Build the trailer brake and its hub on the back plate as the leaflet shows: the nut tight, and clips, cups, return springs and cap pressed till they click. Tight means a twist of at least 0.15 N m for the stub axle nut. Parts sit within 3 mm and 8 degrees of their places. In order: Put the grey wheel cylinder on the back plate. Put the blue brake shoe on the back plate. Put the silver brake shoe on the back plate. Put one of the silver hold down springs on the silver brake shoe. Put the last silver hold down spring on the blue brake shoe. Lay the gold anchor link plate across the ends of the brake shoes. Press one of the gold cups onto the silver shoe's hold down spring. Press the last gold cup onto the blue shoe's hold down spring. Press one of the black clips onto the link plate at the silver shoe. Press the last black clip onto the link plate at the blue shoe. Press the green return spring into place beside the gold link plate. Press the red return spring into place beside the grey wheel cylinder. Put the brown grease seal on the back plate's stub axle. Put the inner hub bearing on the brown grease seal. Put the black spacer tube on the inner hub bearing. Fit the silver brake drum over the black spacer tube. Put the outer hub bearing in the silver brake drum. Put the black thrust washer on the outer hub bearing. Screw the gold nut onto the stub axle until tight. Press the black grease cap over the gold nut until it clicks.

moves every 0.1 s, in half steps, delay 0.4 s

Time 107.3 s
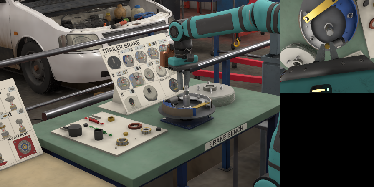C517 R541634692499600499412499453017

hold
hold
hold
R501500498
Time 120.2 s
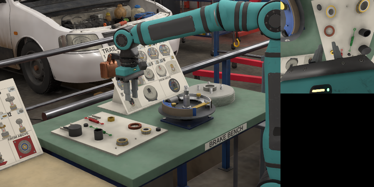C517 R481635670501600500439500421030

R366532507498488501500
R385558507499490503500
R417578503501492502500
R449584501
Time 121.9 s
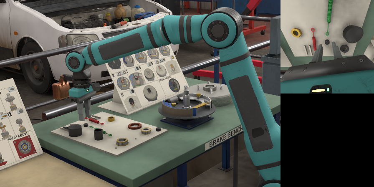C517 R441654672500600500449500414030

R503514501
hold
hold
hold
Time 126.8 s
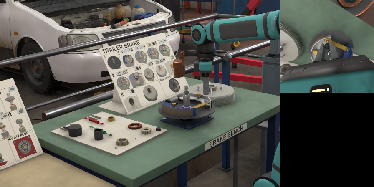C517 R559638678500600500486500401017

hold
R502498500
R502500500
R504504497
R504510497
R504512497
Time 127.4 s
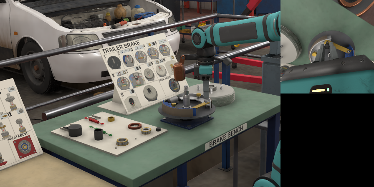C517 R559639678500600500486500401017

R502512498
R502512500
R502512500
R502512500
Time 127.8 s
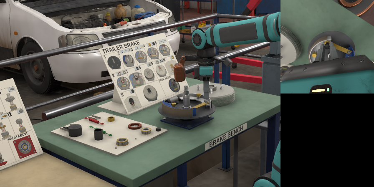C517 R559641678500600500486500401017

R502512498
R502510498
R502510498
R502510500
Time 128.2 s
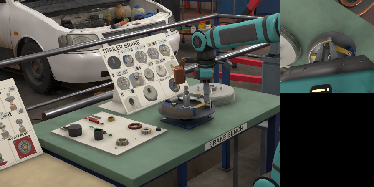C517 R559643678500600500486500401017

R502510500
R502512500
R502514500
R502516500
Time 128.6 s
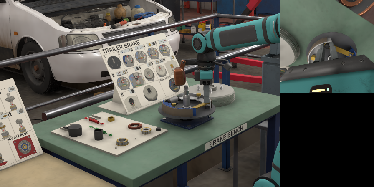C517 R559644678500600500486500401017

R502516500
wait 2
R502508500
R502502500500500500510
R502500500500500500507
R502496502
R502486502
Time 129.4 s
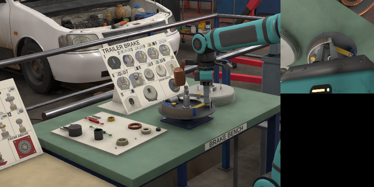C517 R559644678500600500486500401017

R500470498
R488454486500504500500
R469450466500506500503
R445460439500512500500
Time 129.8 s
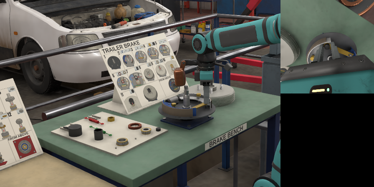C517 R559645678500600500486500401024

R423476417500518500504
R407488402500524500500
R399496397498528500500
R390498402498530500500
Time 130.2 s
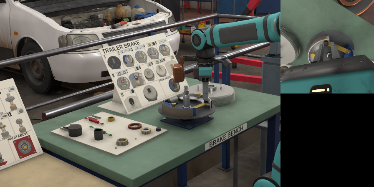C517 R557639675500600500484500401027

R383498411499530502500
R371498436499530503500
R367502460499528503500
R373524484498526501500
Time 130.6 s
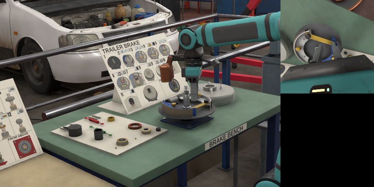C517 R542636661501600500472501404029

R392550498498522501500
R428572502498516501500
R461580503
R485572502
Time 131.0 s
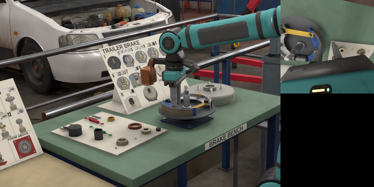C517 R526636652501600500459501409029

R497556499
R500534500
hold
hold
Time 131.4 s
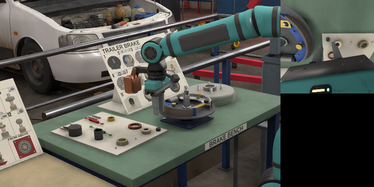C517 R511647652501600500450500413029

hold
hold
R502506499
R502516499
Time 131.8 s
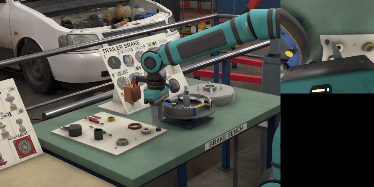C517 R511653652500600499450500413029

R502528499
R502534499
R502532499
R502526499
hold
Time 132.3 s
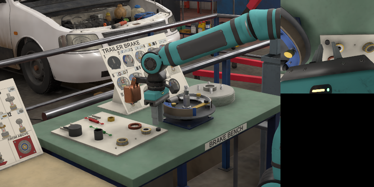C517 R511655652500600500450500413029

hold
hold
R502500499501500502471
hold
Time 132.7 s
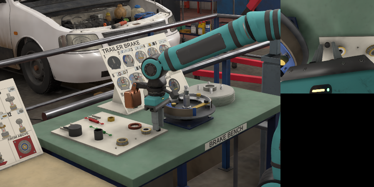C517 R511660652500600500450500413029

hold
hold
R502496499
R502484499
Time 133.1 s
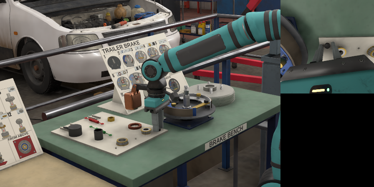C517 R511660652500600500450500413017

R502466499500502500500
R504436500500510500500
R508410502500520500500
R516398504500534500500
R523398507500544500500
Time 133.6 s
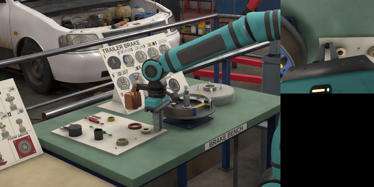C517 R511659652500600500450500413017

R534410510499550498500
R544422513499552498500
R557438515500554497500
R566454518501554499500
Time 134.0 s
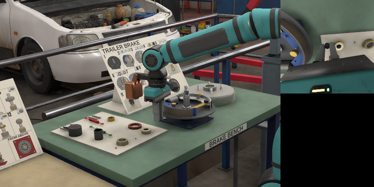C517 R512647652499600500440500420017

R573470521501554498500
R579484523500554500500
R584492524500552500500
R588498525501552498500
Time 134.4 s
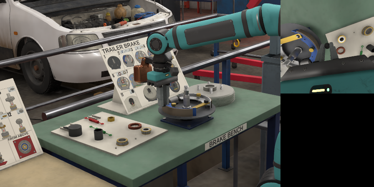C517 R518636654500600499422499437017

R583512523503546499500
R573528520503540499500
R550536513502528499500
R529538508
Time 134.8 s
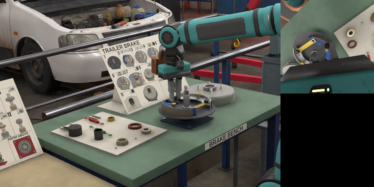C517 R529632658500600499407499462017

R514526502
R506516501500502500500
hold
hold
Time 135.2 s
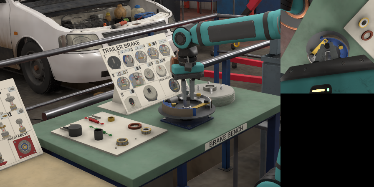C517 R541636661500600500401500486017

hold
hold
R502500498
R502504500
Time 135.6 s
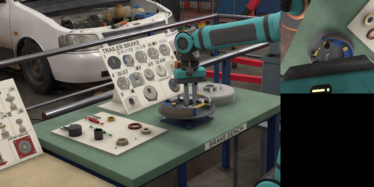C517 R542639662500600500401500487017

R502508500
R502512500
R502512498
R502512498
R502512498
R500512498
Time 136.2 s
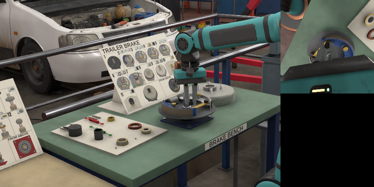C517 R542640662500600500401500487017

R500512498
R500510500
R502508500
R502508500
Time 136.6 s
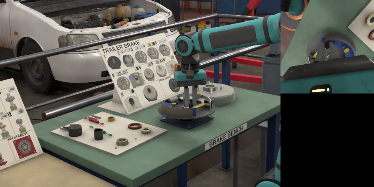C517 R543642662500600500401500487017

R502512500
R502514500
R502516500
R502516500
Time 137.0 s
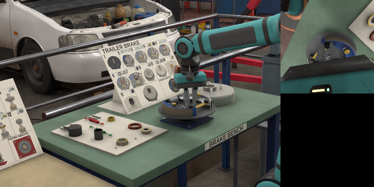C517 R542644661500600500401500487017

hold
hold
R502508500
R502502500500500500510
R502500500500500500507
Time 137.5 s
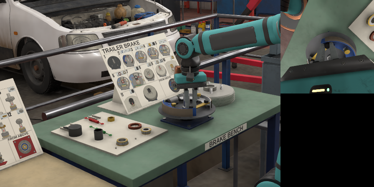C517 R542644661500600500401500487017

hold
hold
R502496500
R502484500
R498466500500502500505
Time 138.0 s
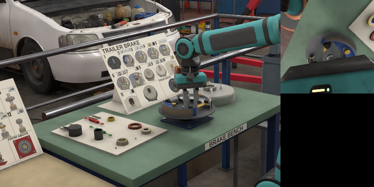C517 R542644661500600500401500487024

R482442498500506500500
R458428497500512500509
R420438493500522500500
R386460491500530500511
R364480488500538500500
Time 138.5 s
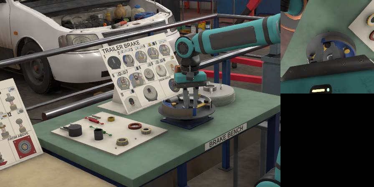C517 R542642662500600500401500488029

R352492488498544500511
R350496487498548500500
R350498486498550500507
R353500488500552502500
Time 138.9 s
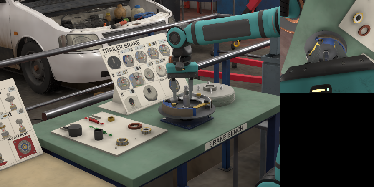C517 R530633661500600500400500500049

R354500487500552502500
R352500487501552502500
R350500488498552501500
R349504488498550501500
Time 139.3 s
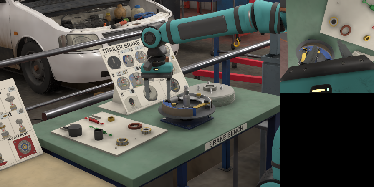C517 R509632659501600500402501522067

R352512488498548501503
R364536488501544502500
R383562489501540502500
R415582492500532503500
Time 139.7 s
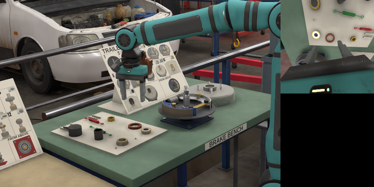C517 R486632658501600500412500548067

R446590495499524501500
R475578497
R490560499500508500500
R497534500
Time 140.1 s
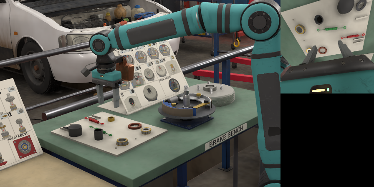C517 R462639656501600500429500570070

hold
hold
R503500500
hold
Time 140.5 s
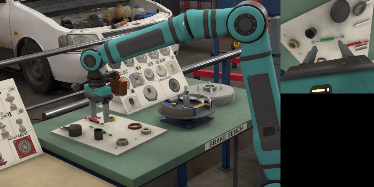C517 R457650655501600500434501576070

hold
R503506500
R503516500
R503528500
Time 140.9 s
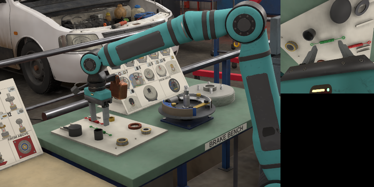C517 R457652655501600500435500576070

R503536500
R503532500
R503524500
R503514500
R503506500499500502460
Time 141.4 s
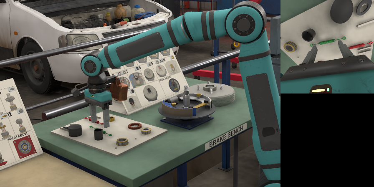C517 R457655655501600500435500576070

R502500501499500502460
R503498500500500500460
R502500501500500500490
R501496498500500500490
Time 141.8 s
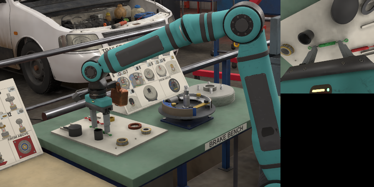C517 R457659655501600500435500576068

R501482498500500500490
R503460500500498500500
R510426498502490501500
R524396497500480500500
